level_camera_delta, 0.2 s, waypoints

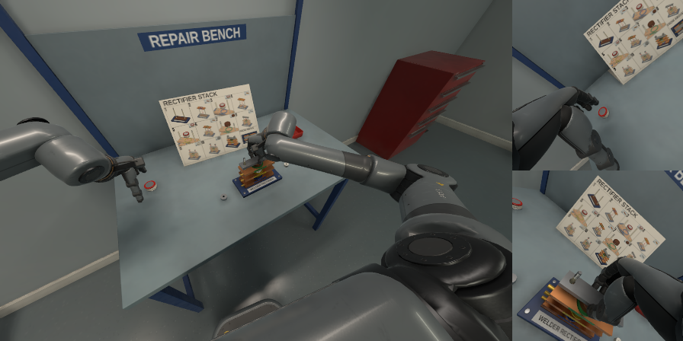R 2 461 498, -1 100 1, -52 -1 85, 26, tips 16 24 124, 25 67 125, 6 67 124, -13 42 57. L -364 416 333, 0 100 1, 42 1 -91, 96, tips 17 13 122, 29 -106 123, 6 -107 125, -18 -107 121. Base. Head -19 47. Camera 592, 0 73 68, 100 0 0

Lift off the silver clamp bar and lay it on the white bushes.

R500488500500500500485t502522494i499487496m500490496r500500500 L500500500 B500500500
